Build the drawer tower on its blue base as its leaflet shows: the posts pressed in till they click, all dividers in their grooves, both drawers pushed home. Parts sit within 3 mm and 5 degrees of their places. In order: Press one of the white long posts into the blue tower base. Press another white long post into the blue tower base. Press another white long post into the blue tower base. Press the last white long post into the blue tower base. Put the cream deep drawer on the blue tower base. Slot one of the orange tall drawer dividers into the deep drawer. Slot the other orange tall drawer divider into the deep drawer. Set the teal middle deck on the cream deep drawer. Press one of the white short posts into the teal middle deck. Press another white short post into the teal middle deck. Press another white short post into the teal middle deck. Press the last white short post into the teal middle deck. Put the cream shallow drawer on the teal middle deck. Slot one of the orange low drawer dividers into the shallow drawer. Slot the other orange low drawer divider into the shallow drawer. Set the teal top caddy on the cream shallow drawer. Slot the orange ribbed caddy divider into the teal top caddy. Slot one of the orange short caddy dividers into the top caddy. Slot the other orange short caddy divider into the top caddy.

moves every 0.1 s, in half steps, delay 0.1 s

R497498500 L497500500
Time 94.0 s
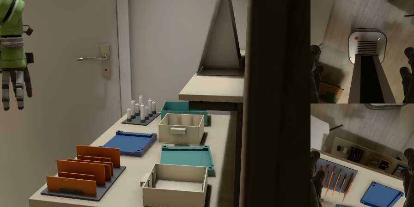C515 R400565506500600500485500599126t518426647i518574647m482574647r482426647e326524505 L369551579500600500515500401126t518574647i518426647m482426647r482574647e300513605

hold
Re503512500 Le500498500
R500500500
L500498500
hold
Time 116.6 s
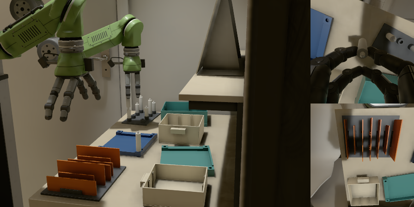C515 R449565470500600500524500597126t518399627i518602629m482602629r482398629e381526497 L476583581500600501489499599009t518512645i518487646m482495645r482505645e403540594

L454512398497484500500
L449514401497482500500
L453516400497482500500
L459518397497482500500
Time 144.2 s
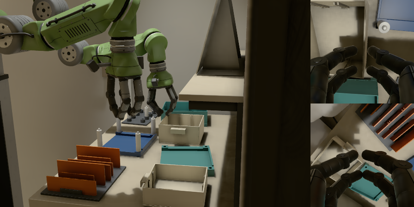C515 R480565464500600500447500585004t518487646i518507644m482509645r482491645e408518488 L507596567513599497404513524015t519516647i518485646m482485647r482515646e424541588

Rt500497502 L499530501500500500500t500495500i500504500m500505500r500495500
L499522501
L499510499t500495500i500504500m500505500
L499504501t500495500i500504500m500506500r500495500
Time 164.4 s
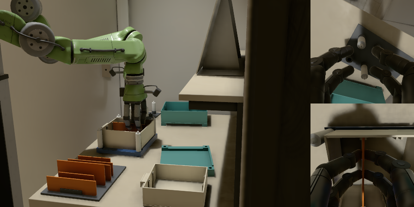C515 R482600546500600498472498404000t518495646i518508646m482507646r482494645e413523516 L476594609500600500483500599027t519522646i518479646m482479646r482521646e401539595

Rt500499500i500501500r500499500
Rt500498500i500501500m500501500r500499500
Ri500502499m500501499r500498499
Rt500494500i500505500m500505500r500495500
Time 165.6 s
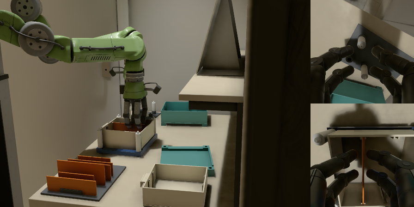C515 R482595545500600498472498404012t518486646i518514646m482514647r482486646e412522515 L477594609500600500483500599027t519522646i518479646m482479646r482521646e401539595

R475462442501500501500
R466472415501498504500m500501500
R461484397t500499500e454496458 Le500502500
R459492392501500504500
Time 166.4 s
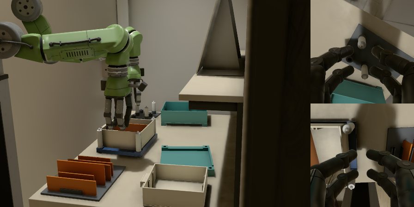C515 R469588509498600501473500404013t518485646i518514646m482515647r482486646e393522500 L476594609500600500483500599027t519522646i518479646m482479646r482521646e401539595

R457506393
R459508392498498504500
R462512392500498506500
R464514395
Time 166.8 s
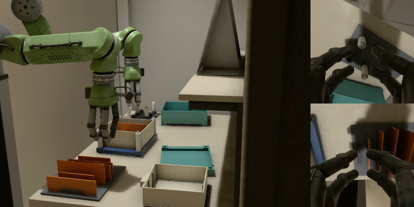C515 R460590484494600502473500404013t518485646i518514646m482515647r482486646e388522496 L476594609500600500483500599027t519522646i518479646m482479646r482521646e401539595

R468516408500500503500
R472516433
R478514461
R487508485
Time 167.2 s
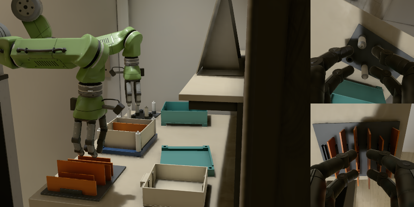C515 R454593469493600503473501404013t518485646i518514646m482515647r482486646e387522495 L476594609500600500483500599027t519522646i518479646m482479646r482521646e401539595

R494502497499500501500
hold
hold
R500514500
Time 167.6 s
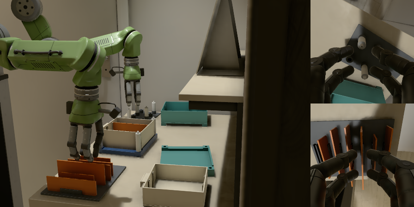C515 R454593469492600502473500404013t518485646i518514646m482515647r482486646e387522494 L476594609500600500483500599027t519522646i518479646m482479646r482521646e401539595

R499528499
R497532500
R499528501t500502501i500498501m500497500r500501501
R499522501t500504501i500496501m500495500r500504501
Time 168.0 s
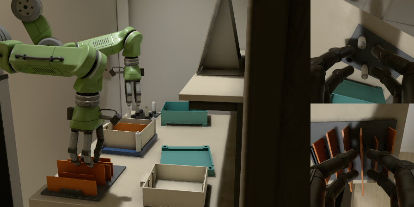C515 R454600469492600502473500404012t518486647i518514647m482514647r482486646e388524494 L476594609500600500483500599027t519522646i518479646m482479646r482521646e401539595

R499514499t500505500i500495500m500495500
R497508500t500506500i500494500m500494500r500506500
Rt500506500i500494500m500494500r500506500
Rt500505500i500495500m500494500r500506500
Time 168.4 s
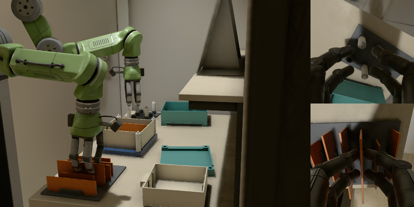C515 R454602469492600502473500404001t518492647i518508647m482508647r482491647e388525494 L476594609500600500483500599027t519522646i518479646m482479646r482521646e401539595

Rt500506497i500491496m500492496r500508496
Rt500516490i500477486m500477486r500522486
Rt500525484i500465475m500466476r500534476
R500496500t500526482i500464473m500464474r500536474
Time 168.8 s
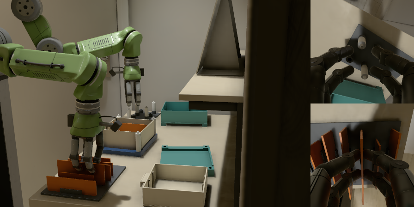C515 R454602469492600502473500404000t518493646i518506646m482506646r482493646e388525494 L476594609500600500483500599027t519522646i518479646m482479646r482521646e401539595

R499492501t500525483i500464474m500465475r500535475
R497484500t500525484r500535476
R497476500i500465475
R503464500
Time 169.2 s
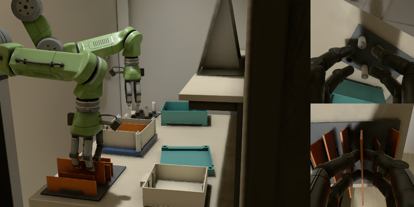C515 R454600469493600502474500404000t518494646i518506646m482506646r482494646e387524494 L476594609500600500483500599027t519522646i518479646m482479646r482521646e401539595

R514450501
R522434512
R527418533
R524420562e510466508 Le500502500
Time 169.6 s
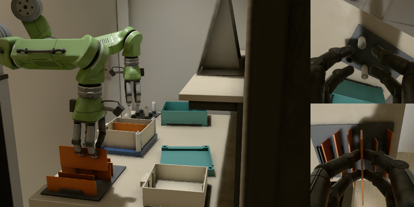C515 R458586472493600502473500404000t518494646i518506646m482506646r482494646e389520494 L476594609500600500483500599027t519522646i518479646m482479646r482521646e401539595

R518434586
R517456603
R524472607500502500500
R531486609
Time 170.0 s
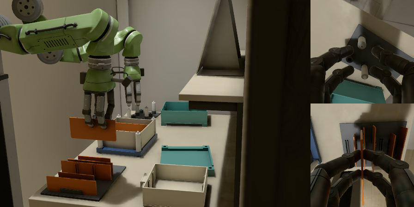C515 R462576489493600501473499404000t518494646i518506646m482506646r482494646e390516497 L476594609500600500483500599027t519522646i518479646m482479646r482521646e401539595

R537498610
R538508608500500500500
R538514608500502500500
R538518605
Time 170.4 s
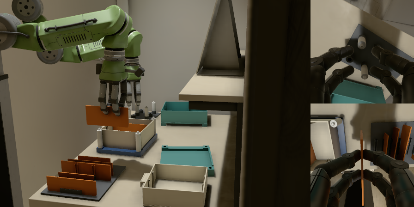C515 R470576512492600500473498404000t518494646i518506646m482506646r482494646e400517502 L477594609500600500483500599027t519522646i518479646m482479646r482521646e401539595

R537522604
R529526587
R521524559
R511518533
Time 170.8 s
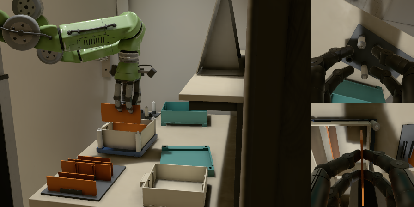C515 R478581533492600500472497404000t518494646i518506646m482506646r482494646e409518509 L477594609500600500483500599027t519522646i518479646m482479646r482521646e401539595

R504508513
hold
hold
hold
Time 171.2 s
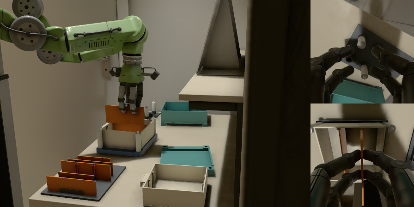C515 R478583534492600500472498404000t518494646i518506646m482506646r482494646e410518510 L476594609500600500483500599027t519522646i518479646m482479646r482521646e401539595

R499510499501502499500
R501518499
R500516497
R499510499
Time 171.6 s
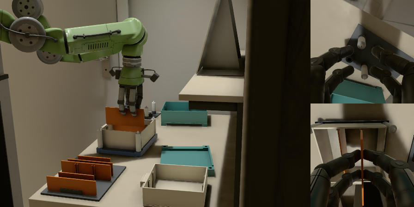C515 R479585534493600501471499404000t518494646i518506646m482506646r482494646e410519510 L476594609500600500483500599027t519522646i518479646m482479646r482521646e401539595

R496506496
R496502493
R496500493
R496500493
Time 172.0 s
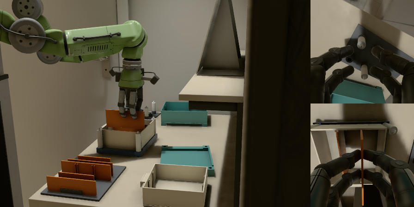C515 R478586534493600501471499404000t518494646i518506646m482506646r482493646e409520509 L476594609500600500483500599027t519522646i518479646m482479646r482521646e401539595

hold
Ri500464474
R499500501
R500502506
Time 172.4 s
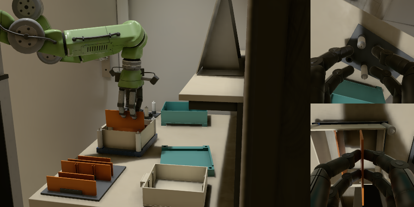C515 R478586533493600501471499404000t518494646i518506646m482506646r482493646e409520509 L476594609500600500483500599027t519522646i518479646m482479646r482521646e401539595

R502502509
R502502509
R500506503
R499508499
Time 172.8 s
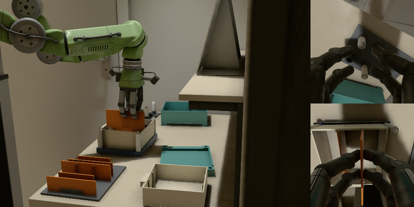C515 R479586535493600501471499404000t518494646i518506646m482506645r482493646e410520510 L476594609500600500483500599027t519522646i518479646m482479646r482521646e401539595

R499508496
hold
hold
R499498496
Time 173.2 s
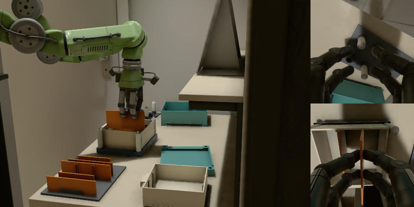C515 R479586535494600501471499404000t518494645i518506646m482506645r482493646e410520510 L476594609500600500483500599027t519522646i518479646m482479646r482521646e401539595

R499490496
R499494496
R499500499
R497504503
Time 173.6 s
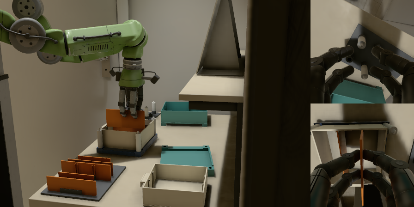C515 R479586534493600501471499404000t518494646i518506646m482506645r482493646e410520510 L477594609500600500483500599027t519522646i518479646m482479646r482521646e401539595

R498502504
R500502506
R500502506
hold
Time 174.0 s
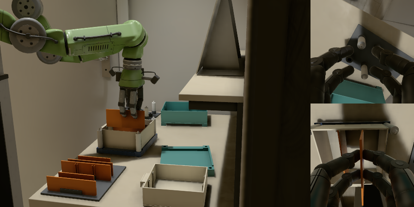C515 R479586535493600501471499404000t518494646i518506646m482506645r482493646e410520510 L476594609500600500483500599027t519522646i518479646m482479646r482521646e401539595

hold
R497500497
R496500493
R496502490
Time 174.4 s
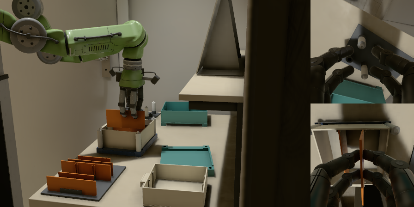C515 R479586535493600501471499404000t518494646i518506646m482506645r482493646e410520510 L476594609500600500483500599027t519522646i518479646m482479646r482521646e401539595

R496502490
R497504494
R497506500
hold
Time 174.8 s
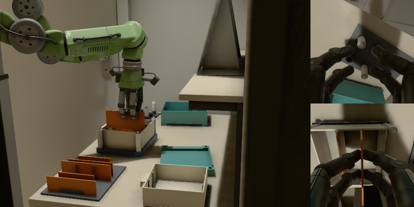C515 R479587534493600501471499404000t518494646i518506646m482506645r482493646e410520509 L476594609500600500483500599027t519522646i518479646m482479646r482521646e401539595

hold
R499500499
hold
hold
R497504500
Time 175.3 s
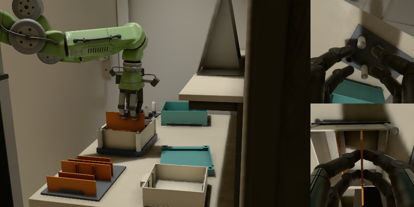C515 R479588534493600501471499404000t518494646i518506646m482506645r482493646e410520509 L476594609500600500483500599027t519522646i518479646m482479646r482521646e401539595

R499514501
R499528501
R499540499
R499548499
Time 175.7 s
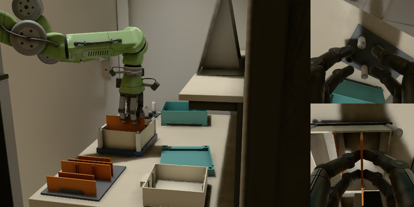C515 R479594534493600501471499404000t518494646i518506646m482506645r482493646e410522510 L476594609500600500483500599027t519522646i518479646m482479646r482521646e401539595

R501546499
R499532499
R499516499t500519489i500472482m500473483r500527484
R499506499t500507497i500489495m500490496r500510496
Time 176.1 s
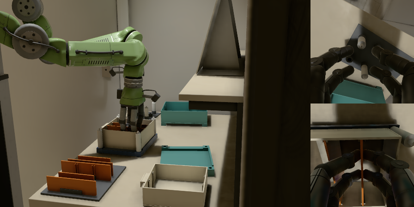C515 R479601534493600501471499404000t518494646i518506646m482506646r482493646e411524510 L476594609500600500483500599027t519522646i518479646m482479646r482521646e401539595

Rt500499500i500500501m500501500r500499500
Rt500499500i500501500
R499500499t500498500i500501500m500501500r500499500
Ri500501499m500501500r500498500
Rt500495500i500505500m500505500r500495500
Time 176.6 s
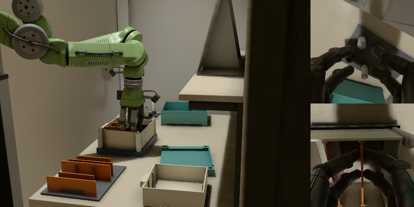C515 R479601534493600501471499404003t518491646i518509646m482509646r482490646e411524510 L476594609500600500483500599027t519522646i518479646m482479646r482521646e401539595

Rt500495500i500506500m500506500r500495500
hold
R497496500i500502500 L497498500500498500500
R499490499 L497498500500494500500
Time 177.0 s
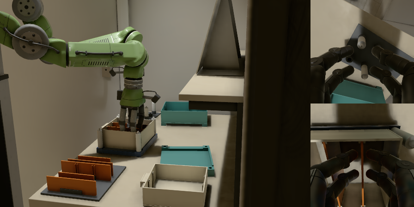C515 R479601534493600501471499404012t518486646i518514646m482514646r482486646e411524510 L476594609500600500482500598027t519522646i518479646m482479646r482521646e401539595

R499482499 L497498500500486500500
R499472499 L496498501500478500500
R499464499500504500500t500495500i500505500m500504500r500495500 L494500503500470500500
R503462494499514499500t500490500i500510500m500510500r500490500 L496500504500464500500
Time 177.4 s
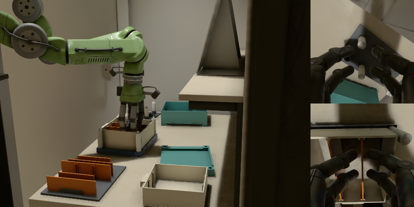C515 R479594534493600501469499405017t518483646i518517646m482516646r482483646e410523510 L476594610500600500465500594027t519522646i518479646m482479646r482521646e401540595

R508468490499524499500t500485500i500515500m500515500r500485500 L496498504500462500500
R512476486499532499500t500483500i500517500m500518500r500483500 L496498504500462500500
R515482484497538497500t500483500i500518500m500518500r500482500 L494500503500462500500
R515486484497540497500t500483500i500519500m500518500r500481500 L494500503500462500500
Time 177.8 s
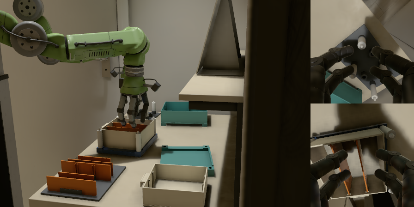C515 R482590531495600501450499414053t518465646i518534647m482534646r482466647e411522509 L475594611500600500443500582027t519522646i518479646m482479646r482521646e400540595

R514488485497538497500t500483500i500519500m500518500r500481500 L496498504501462499500
R514490485497538497500t500483500i500519500m500519500r500481500 L496498504501462499500
R512492484497540497500t500485500i500518500m500519500r500482500 L496498504500466500500
R515494484499540499500t500483500i500518500m500518500r500482500 L496498501500474500500
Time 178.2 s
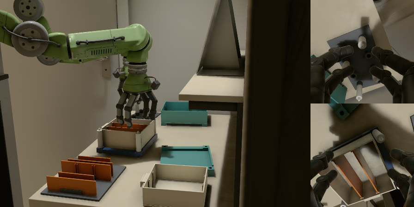C515 R486588528497600501424498435103t518441647i518560647m482560647r482440647e412522508 L475594612500600500421500562027t519522646i518479646m482479646r482521646e400540595

R515494484500538497500t500483500i500518499m500518499r500482499 L496498501500484500500
R515494484499538496500t500484497i500517496m500517496r500483496 L497500500
R512496484499538496500t500488497i500511496m500512496r500489496 L499500501500498500500
R514496485499540496500t500492497
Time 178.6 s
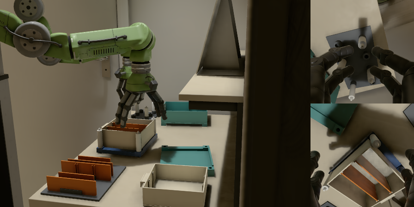C515 R489587525500600501409500459126t518421644i518579644m482579644r482421644e414522507 L475594612500600500418500557027t519522646i518479646m482479646r482521646e400541595

R514496485500540497500 L499498499
R514496485500538497500
R515498484500538497500t500501499
R514498482500538497500
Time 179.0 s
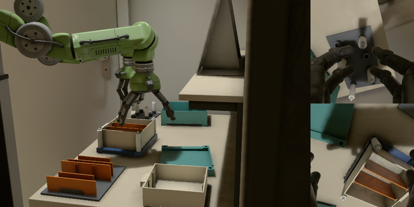C515 R493587522502600500401502487126t518419643i518580643m482581643r482420643e416523507 L475594612500600500418500557027t519522646i518479646m482479646r482521646e400541595

R512498484500540497500
R514498485500540497500
R515500484502538496500
R515500484502538496500
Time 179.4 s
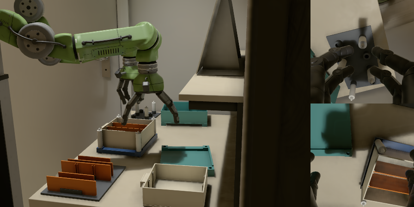C515 R496587518504600500401504516126t518419642i518581643m482581643r482420643e417523506 L475594612500600500418500557027t519522646i518479646m482479646r482521646e400541595

R514500485502538496500
R514500485502538496500
R514502485502538496500
R514500485502540496500
